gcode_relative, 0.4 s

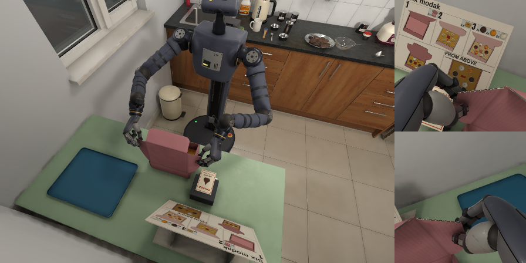R 742 -96 191, 32 70 -64, 91 -41 0, 0, tips 15 42 124, 23 53 125, 6 57 126, -10 40 59, -21 40 54. L 696 204 191, 51 -56 -65, -75 -67 -1, 0, tips 14 -38 123, 23 -50 124, 6 -53 126, -10 -40 60, -21 -39 54. Base. Camera 1063 365 970, -53 -25 -81, -45 89 2

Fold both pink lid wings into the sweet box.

T1 G91 G1 X-20.6 Y14.0 Z-1.0 A-0.2 B-0.2 C-15.2 S0.0
T1 M100 (ring) -0.4 1.3 -2.4
T1 M100 (little) -0.5 1.5 -2.1
T2 G91 G1 X-15.5 Y-19.9 Z-0.4 A-0.3 B-0.3 C15.0 S0.0
T2 M100 (ring) 0.1 -0.9 -1.2
T2 M100 (little) -0.1 -0.5 -1.1
